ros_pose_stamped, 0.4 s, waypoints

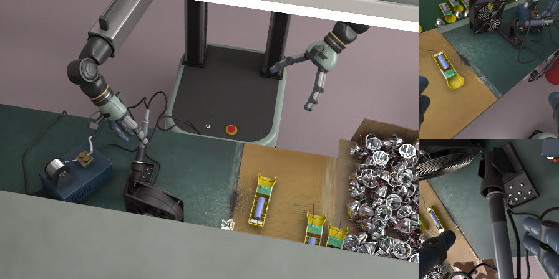R 758 -169 153, 15 54 -83, -48 -69 -54, 73, tips 0 -46 145, 12 44 147, -12 45 147. L 583 233 261, 52 -56 -65, -67 -73 9, 126, tips 0 75 145, 12 -74 147, -12 -74 147. Camera 1675 166 1501, -57 -8 -81, -18 98 3
right_pose: {position: {x: 0.7578, y: -0.1686, z: 0.1534}, orientation: {x: -0.920, y: 0.261, z: 0.000, w: 0.293}}
right_gripper: {position: 0.0734}
right_thumb: {thumb_x: 0.0000, thumb_y: -0.0456, thumb_z: 0.1453}
right_index: {index_x: 0.0115, index_y: 0.0444, index_z: 0.1466}
right_middle: {middle_x: -0.0115, middle_y: 0.0454, middle_z: 0.1468}
left_pose: {position: {x: 0.5833, y: 0.2325, z: 0.2613}, orientation: {x: 0.853, y: -0.311, z: 0.372, w: 0.191}}
left_gripper: {position: 0.1261}
left_thumb: {thumb_x: 0.0000, thumb_y: 0.0752, thumb_z: 0.1454}
left_index: {index_x: 0.0115, index_y: -0.0741, index_z: 0.1465}
left_middle: {middle_x: -0.0115, middle_y: -0.0741, middle_z: 0.1465}

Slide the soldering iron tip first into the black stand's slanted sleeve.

right_pose: {position: {x: 0.7410, y: -0.2322, z: 0.2379}, orientation: {x: -0.920, y: 0.261, z: 0.000, w: 0.293}}
right_gripper: {position: 0.0736}
right_thumb: {thumb_x: 0.0000, thumb_y: -0.0462, thumb_z: 0.1451}
right_index: {index_x: 0.0115, index_y: 0.0443, index_z: 0.1465}
right_middle: {middle_x: -0.0115, middle_y: 0.0450, middle_z: 0.1470}
left_pose: {position: {x: 0.5834, y: 0.2326, z: 0.2613}, orientation: {x: 0.853, y: -0.311, z: 0.372, w: 0.191}}
